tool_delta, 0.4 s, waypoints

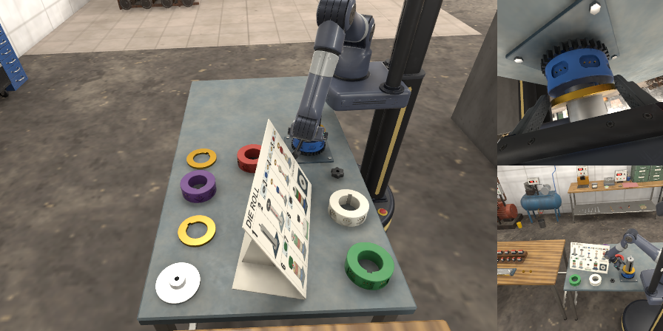R 195 720 997, 20 65 73, -96 0 27, 106. Base. Camera 815, -2 65 76, 100 4 0

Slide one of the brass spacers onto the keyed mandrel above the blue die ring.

R507500513499499499494 B500500500
